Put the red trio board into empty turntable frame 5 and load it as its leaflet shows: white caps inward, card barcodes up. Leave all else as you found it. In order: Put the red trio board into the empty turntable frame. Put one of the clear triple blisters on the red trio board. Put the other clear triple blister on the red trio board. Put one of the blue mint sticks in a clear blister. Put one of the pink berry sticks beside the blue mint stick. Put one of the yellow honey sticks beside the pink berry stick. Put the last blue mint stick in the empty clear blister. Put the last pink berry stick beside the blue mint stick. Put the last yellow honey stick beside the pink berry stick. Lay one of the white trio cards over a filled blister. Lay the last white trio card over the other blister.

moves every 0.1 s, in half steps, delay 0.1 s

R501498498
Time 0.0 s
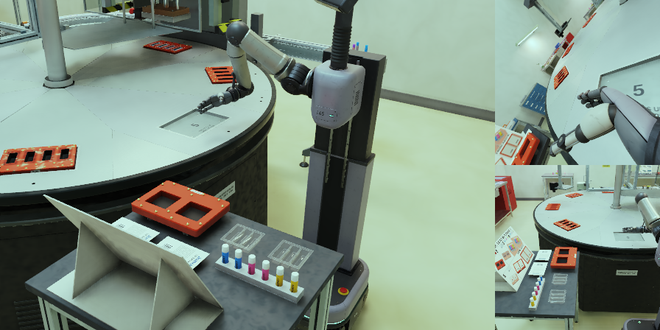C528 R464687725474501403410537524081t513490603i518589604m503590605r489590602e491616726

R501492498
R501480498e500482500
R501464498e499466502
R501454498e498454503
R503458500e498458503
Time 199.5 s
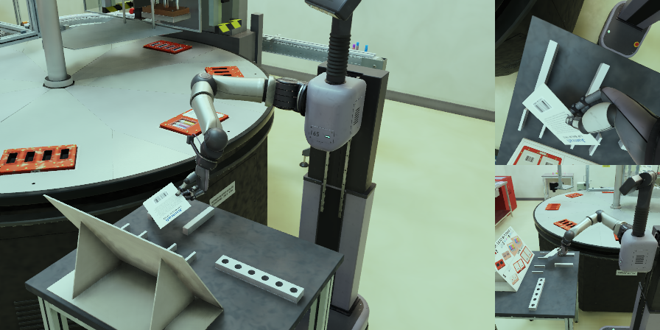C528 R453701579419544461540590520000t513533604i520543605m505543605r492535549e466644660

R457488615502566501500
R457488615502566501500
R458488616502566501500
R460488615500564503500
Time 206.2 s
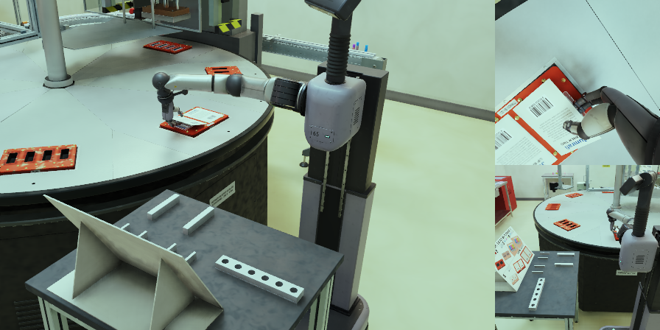C528 R432707733541562567467579448030t512517605i520559605m505560605r492534552e493663713

R505504504470500517500r500500502
R505506504464500521500r500500501
R506506505462500524500r500500501
R506506505462500524500
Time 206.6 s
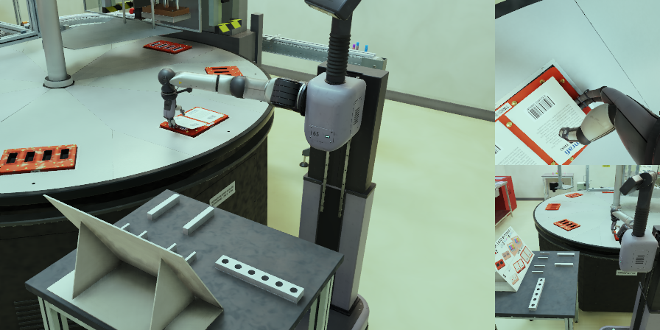C528 R432709733534576556461565435044t512511604i520568605m505568605r492534555e498666716

R505504504466500522500
R503502500468500519500
R501500498476500515500
R499498494483500510500
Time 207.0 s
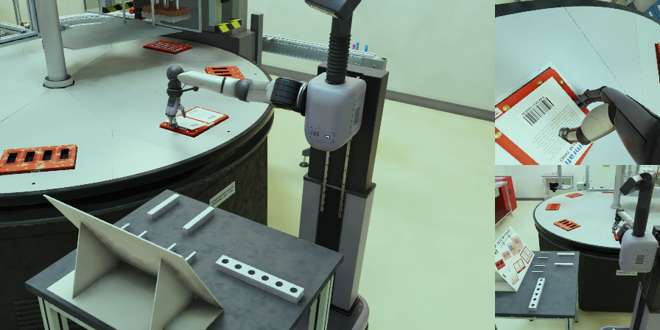C528 R432710733524588540454547425044t512511604i520568605m505568605r492534555e501669717

R497496490491500506500
R497492488
R497480488
R500464490
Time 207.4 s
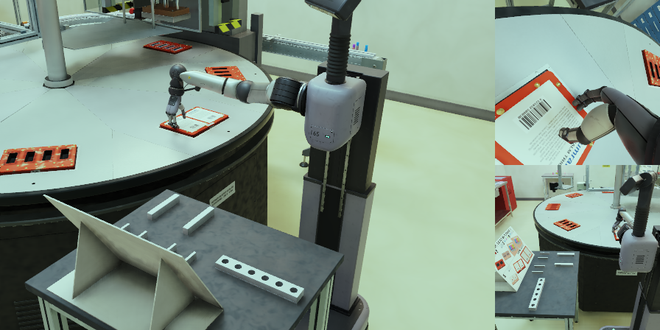C528 R432709732521591535453541422044t512511604i520568605m505568605r492534555e501670717

R508438489504500498500e500472510
R519416484508500496500
R535398476514500491500e518450523
R548392466518500489500e530434530
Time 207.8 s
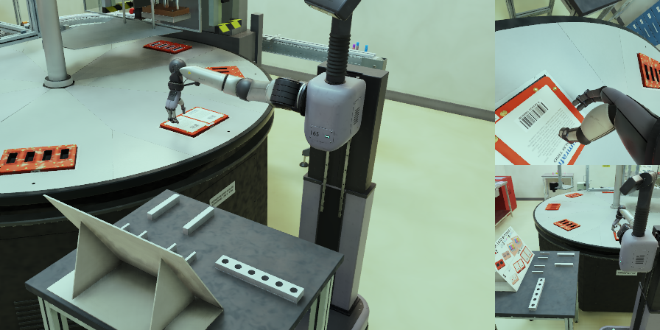C528 R433700731522590537453543423044t512511604i520568605m505568605r492534555e502665719

R553396462522500487500e535420531
R553404462522500487500e531416525
R544424468518500489500e524424518
R532444474512500491500
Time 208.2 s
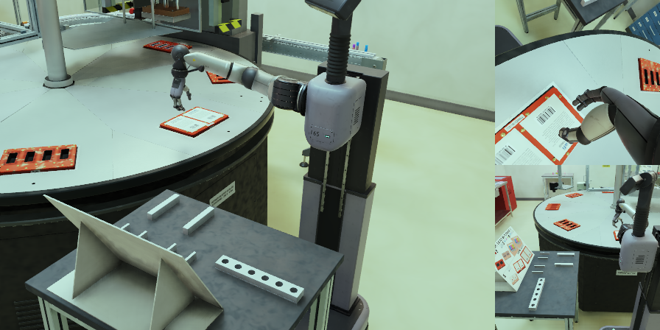C528 R441684726528584547456554428044t512511604i520568605m505568605r492534555e508653723

R519466484
Re504474501
R505492494501500498500
R502498497
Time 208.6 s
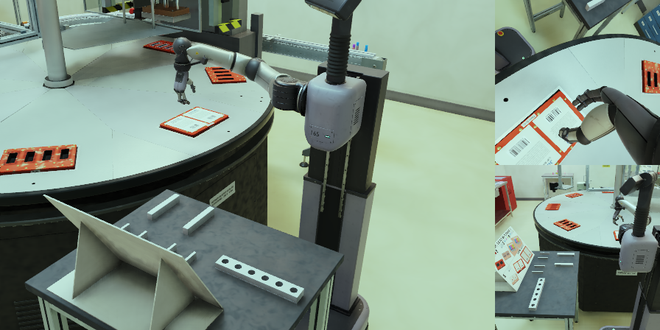C528 R444678724530581550458558430044t512511604i520568605m505568605r492534555e509648724

hold
hold
hold
hold
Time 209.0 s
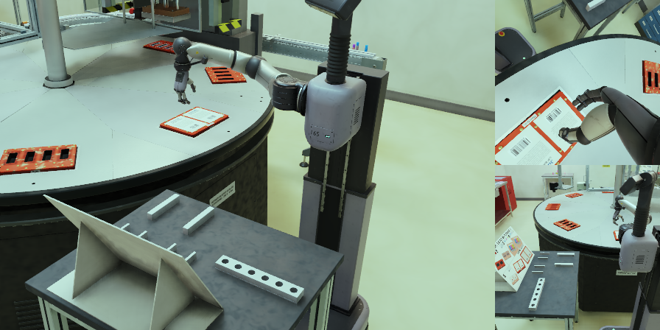C528 R444678724530581550458559431044t512511604i520568605m505568605r492534555e509648724

hold
hold
hold
hold
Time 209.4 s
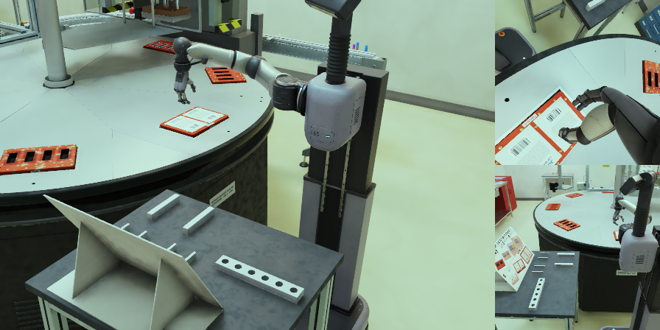C528 R444679724530581550458559431044t512511604i520568605m505568605r492534555e509648724

hold
hold
hold
hold
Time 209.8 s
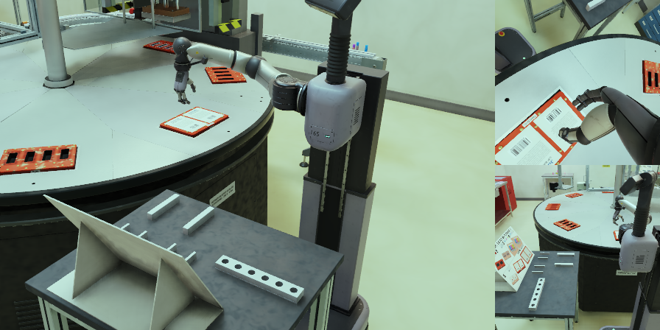C528 R444679724530581550458559431044t512511604i520568605m505568605r492534555e509648724

done
